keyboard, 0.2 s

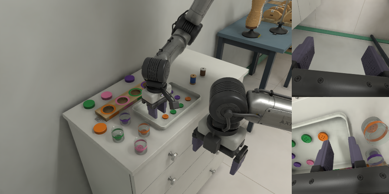R 13 554 640, 0 100 0, -75 0 -67, 32. L 152 476 375, 0 100 0, 72 0 -69, 94. Base. Camera 618, -3 61 79, 100 5 0

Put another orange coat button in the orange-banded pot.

R> d20 f7 w18 e1
